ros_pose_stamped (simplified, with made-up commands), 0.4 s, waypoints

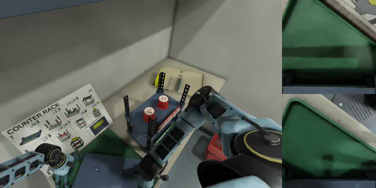R 248 -139 876, 5 7 -100, -78 62 0, 112, tips 19 -92 115, 19 95 112, -19 79 125, -19 -76 127. L 472 139 876, -6 -7 -100, 78 -62 0, 112, tips 19 92 115, 19 -92 115, -19 -77 126, -19 77 126. Base. Head -32 44. Camera 124 -44 1612, 61 -38 -70, -53 -85 0
right_pose: {position: {x: 0.2484, y: -0.1389, z: 0.8763}, orientation: {x: -0.434, y: 0.900, z: 0.021, w: 0.038}}
right_gripper: {position: 0.1117}
right_thumb: {thumb_x: 0.0185, thumb_y: -0.0920, thumb_z: 0.1154}
right_index: {index_x: 0.0186, index_y: 0.0954, index_z: 0.1121}
right_middle: {middle_x: -0.0186, middle_y: 0.0786, middle_z: 0.1252}
right_ring: {ring_x: -0.0186, ring_y: -0.0758, ring_z: 0.1271}
left_pose: {position: {x: 0.4717, y: 0.1395, z: 0.8759}, orientation: {x: 0.900, y: 0.434, z: -0.041, w: 0.018}}
left_gripper: {position: 0.1117}
left_thumb: {thumb_x: 0.0188, thumb_y: 0.0920, thumb_z: 0.1153}
left_index: {index_x: 0.0186, index_y: -0.0917, index_z: 0.1153}
left_middle: {middle_x: -0.0186, middle_y: -0.0774, middle_z: 0.1257}
left_ring: {ring_x: -0.0186, ring_y: 0.0772, ring_z: 0.1257}
base: {forward: 0.0000, left: 0.0000, turn_left: 0.000}
head: {pan: -0.557, tilt: 0.770}

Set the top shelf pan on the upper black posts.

right_pose: {position: {x: 0.2522, y: -0.1345, z: 0.8763}, orientation: {x: -0.434, y: 0.900, z: 0.021, w: 0.039}}
right_thumb: {thumb_x: 0.0185, thumb_y: -0.0917, thumb_z: 0.1155}
right_index: {index_x: 0.0186, index_y: 0.0951, index_z: 0.1124}
right_ring: {ring_x: -0.0186, ring_y: -0.0761, ring_z: 0.1269}
left_pose: {position: {x: 0.4688, y: 0.1357, z: 0.8747}, orientation: {x: 0.900, y: 0.434, z: -0.039, w: 0.019}}
left_thumb: {thumb_x: 0.0188, thumb_y: 0.0913, thumb_z: 0.1160}
left_index: {index_x: 0.0186, index_y: -0.0919, index_z: 0.1150}
left_middle: {middle_x: -0.0186, middle_y: -0.0775, middle_z: 0.1263}
left_ring: {ring_x: -0.0186, ring_y: 0.0773, ring_z: 0.1256}
